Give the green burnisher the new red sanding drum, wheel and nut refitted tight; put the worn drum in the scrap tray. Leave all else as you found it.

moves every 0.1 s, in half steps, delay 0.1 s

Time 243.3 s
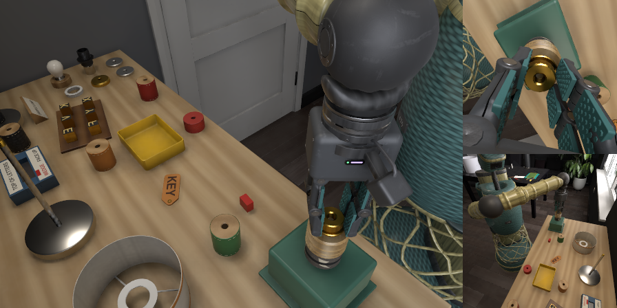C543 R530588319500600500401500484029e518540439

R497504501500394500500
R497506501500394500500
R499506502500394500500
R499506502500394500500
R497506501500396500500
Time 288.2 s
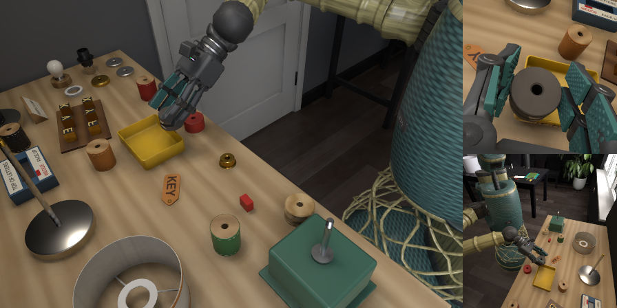C543 R458607406434559453442500581051e535586548

R476512533500508500500
R489504515
R497500503
hold
hold
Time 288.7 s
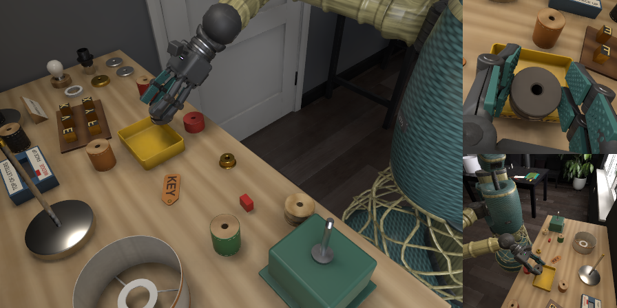C543 R453609412432559456445500584051e537587550

hold
hold
hold
R501498498
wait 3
R485506489
R469516477
R462536472
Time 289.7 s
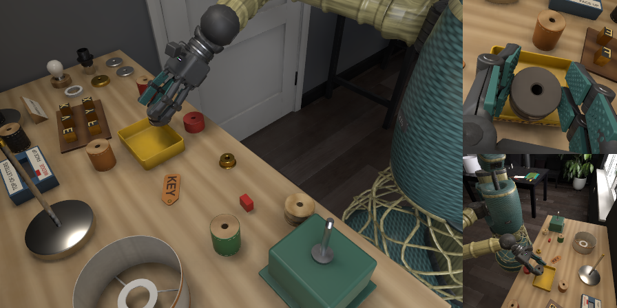C543 R450611409433559456445500584051e534587547

R467550476e477532477
R480552485e485534485
R492546494e492530492
R501534498
R503524499
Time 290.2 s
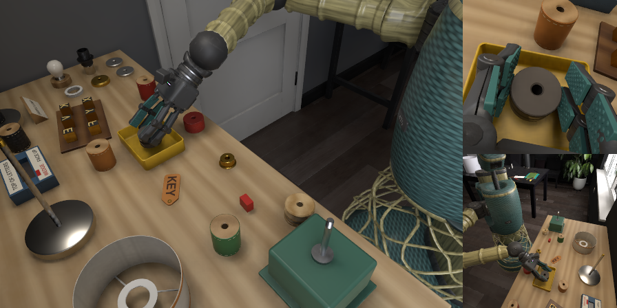C543 R445623406432559456445500584051e531595543

R500514500
R500502500
hold
hold
R501502498500500500510
hold
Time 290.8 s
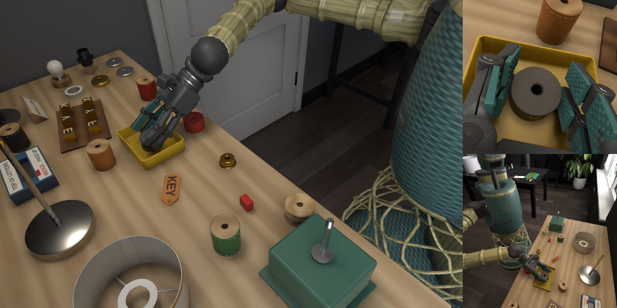C543 R445624406432559456445500584051e531596543

hold
hold
hold
hold
R507480505
R517460510500500500505e510480511
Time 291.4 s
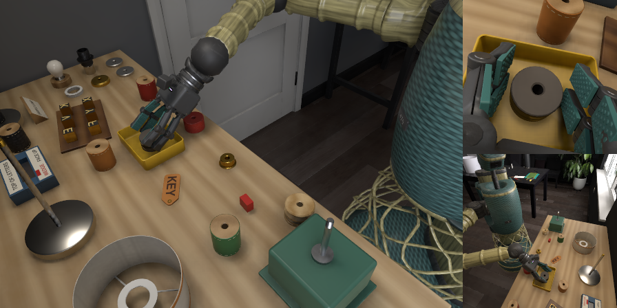C543 R445625406432559456445500584061e531596543

R539442520e521472522
R560440533501500498506e537468540
R577458547e551476553
R586484558e564490563
R584498563501498498500e571496567
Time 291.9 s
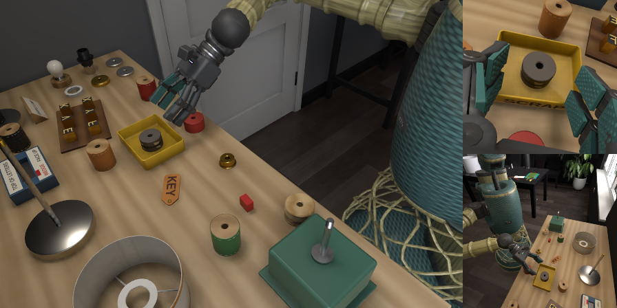C543 R463612417432559456446500584071e542589556

R581506560e573500563
R560504546e558504547
R537500530503500499500
R517500512
R505502502501500498500
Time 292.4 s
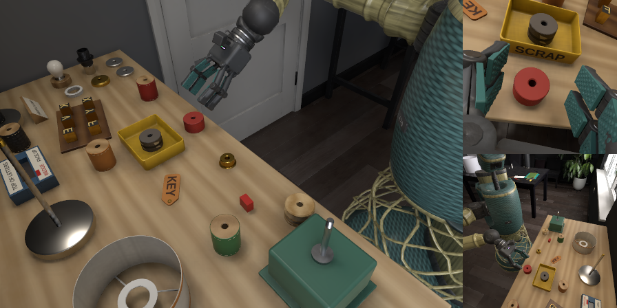C543 R476612428433560456445499583071e555589566

R500502500
hold
R499502497
R492516494
R483534488
